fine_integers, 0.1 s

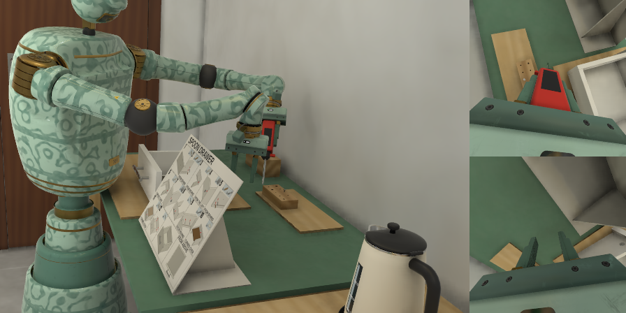R 591 -58 182, -5 -1 -100, -98 -20 5, 41. L 571 267 204, 12 -57 -81, -98 -20 -1, 42. Base. Camera 981 -1380 644, -29 91 -28, 95 32 7
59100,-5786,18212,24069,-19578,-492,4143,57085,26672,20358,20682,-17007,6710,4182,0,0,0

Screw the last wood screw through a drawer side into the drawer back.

59084,-5821,18226,24074,-19582,-498,4143,58290,26720,20891,21626,-17936,5105,3152,-2,-3,0
